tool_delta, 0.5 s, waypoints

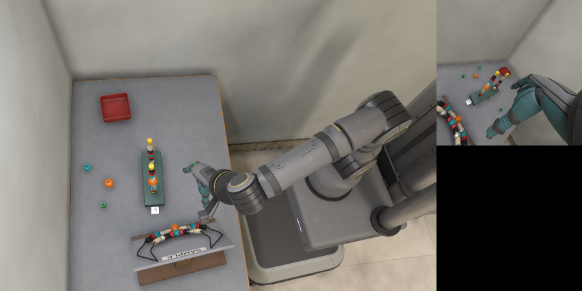R 49 908 310, -12 99 -7, -50 0 86, 60, tips 13 -11 103, 13 89 104, 5 36 63. Base. Camera 1959, 10 90 42, 99 -11 0

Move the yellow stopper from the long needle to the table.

R499501500500500500501t500500500i501500500m500500500 B491389500
